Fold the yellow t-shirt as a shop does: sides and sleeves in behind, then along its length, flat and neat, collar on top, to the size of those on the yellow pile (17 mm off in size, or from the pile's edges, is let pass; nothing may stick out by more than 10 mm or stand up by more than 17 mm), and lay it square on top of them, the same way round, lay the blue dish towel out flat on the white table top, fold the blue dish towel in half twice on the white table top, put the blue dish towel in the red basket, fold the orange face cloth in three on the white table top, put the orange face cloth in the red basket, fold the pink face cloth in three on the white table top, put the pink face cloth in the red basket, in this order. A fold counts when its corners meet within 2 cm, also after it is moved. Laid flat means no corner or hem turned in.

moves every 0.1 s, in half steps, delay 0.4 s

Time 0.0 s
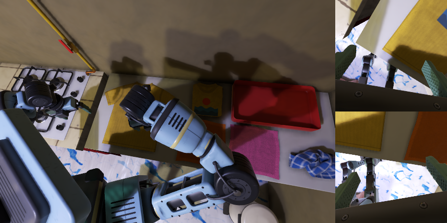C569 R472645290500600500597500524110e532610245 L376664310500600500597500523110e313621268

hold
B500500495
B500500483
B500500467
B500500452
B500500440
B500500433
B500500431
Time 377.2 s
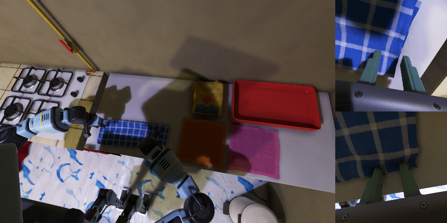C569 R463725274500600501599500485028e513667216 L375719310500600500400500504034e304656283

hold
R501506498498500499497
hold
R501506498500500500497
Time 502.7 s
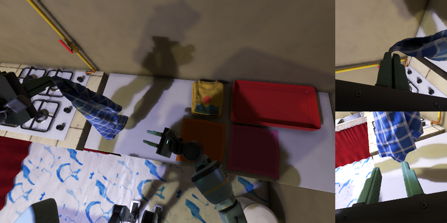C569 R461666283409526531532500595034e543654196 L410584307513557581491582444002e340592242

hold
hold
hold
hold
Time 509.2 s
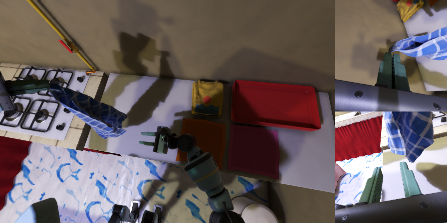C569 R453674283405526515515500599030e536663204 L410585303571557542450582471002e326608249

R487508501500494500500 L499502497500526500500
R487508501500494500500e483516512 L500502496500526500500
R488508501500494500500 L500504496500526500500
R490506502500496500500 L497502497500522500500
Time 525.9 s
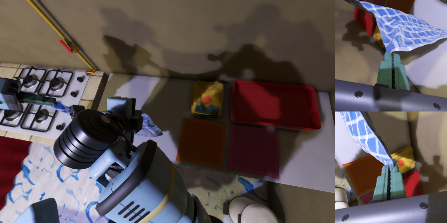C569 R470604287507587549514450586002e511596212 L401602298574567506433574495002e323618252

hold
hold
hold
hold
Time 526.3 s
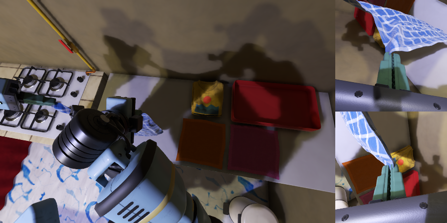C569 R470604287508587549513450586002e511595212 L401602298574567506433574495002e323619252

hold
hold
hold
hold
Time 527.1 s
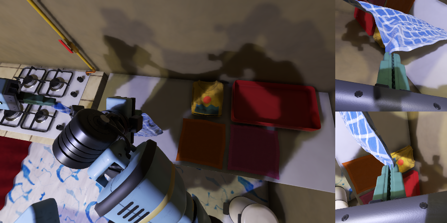C569 R470604287508587549513450586002e511595212 L401602298574567506433574495002e323618252

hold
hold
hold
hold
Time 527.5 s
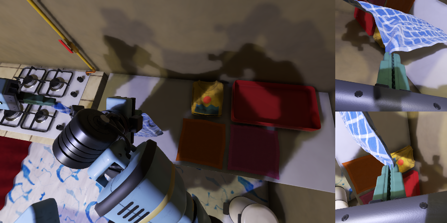C569 R470604287508587549513450586002e511595212 L401602298574567506433574495002e323618252

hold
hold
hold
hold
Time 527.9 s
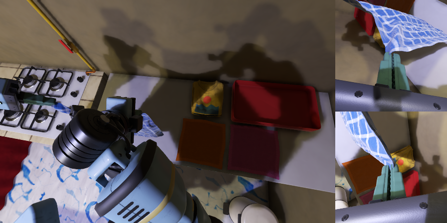C569 R470604287508587549513450586002e511595212 L401602298574567506433574495002e323618252

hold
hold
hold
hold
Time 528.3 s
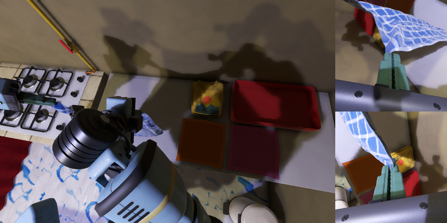C569 R470604287508587549513450586002e511595212 L401602298574567506433574495002e323618252

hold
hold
B501500500
B507500500
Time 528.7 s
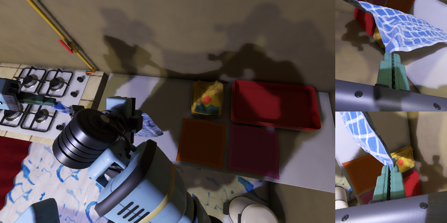C569 R470604287508587549513450586002e511595212 L401602298574567506433574495002e323618252

B518500500
B532500500
R501506512 B545499500
B555499500
B560499500
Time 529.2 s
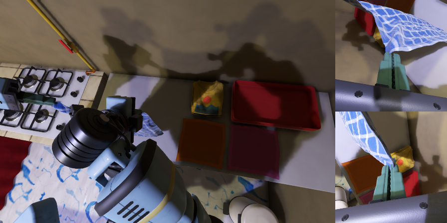C569 R470604288508587550513450586002e511595213 L401602299574567507433574495002e323618253

B561499500
B559499500
B554500500
B545500500
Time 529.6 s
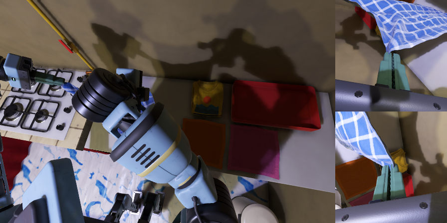C569 R473604309508587549513450586002e514595230 L405602319574567506433574495002e326619271

B532500500
B518499500
hold
hold
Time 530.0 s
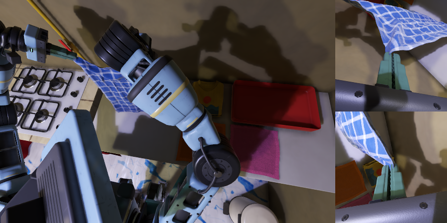C569 R478605334508587549513450586002e518595255 L409603345574567506433574494002e331618296

hold
hold
hold
hold
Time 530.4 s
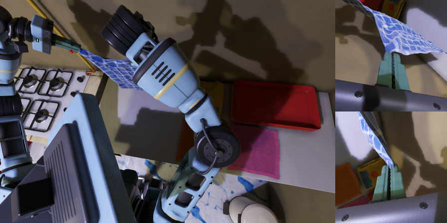C569 R479604340508587549513450586002e520595265 L410603351574567506433574495002e332618305

hold
hold
hold
hold
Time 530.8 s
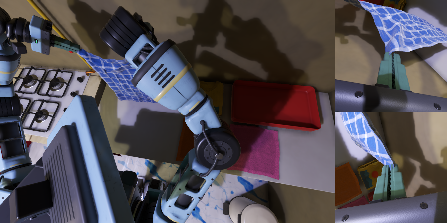C569 R479604340508587549513450586002e520595264 L410602351574567506433574495002e332618305

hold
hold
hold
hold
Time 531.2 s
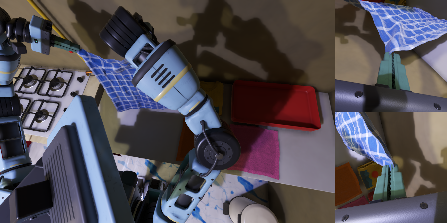C569 R479604340508587549513450586002e520595264 L410602350574567506433574495002e332618305

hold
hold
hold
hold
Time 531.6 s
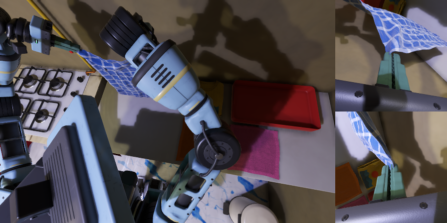C569 R479604340508587549513450586002e520595264 L410602350574567506433574495002e332618305

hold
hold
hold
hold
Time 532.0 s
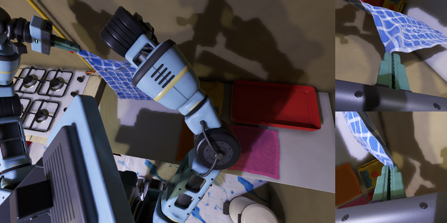C569 R479604340508587549513450586002e520595264 L410602350574567506433574495002e332618305

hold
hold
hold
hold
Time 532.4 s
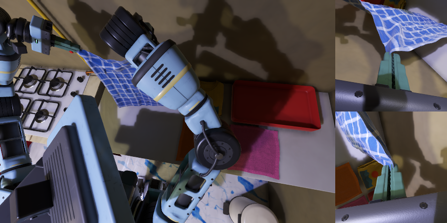C569 R479604340508587549513450586002e520595264 L410602350574567506433574495002e332618305

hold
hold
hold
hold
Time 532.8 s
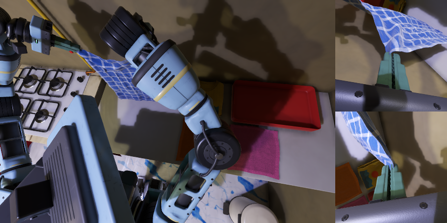C569 R479604340508587549513450586002e520595264 L410602350574567506433574495002e332618305

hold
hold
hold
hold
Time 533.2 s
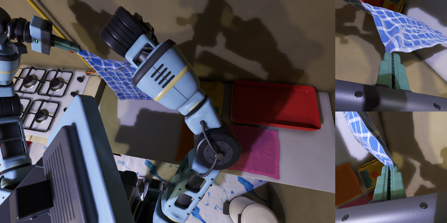C569 R479604340508587549513450586002e520595264 L410602350574567506433574495002e332618305

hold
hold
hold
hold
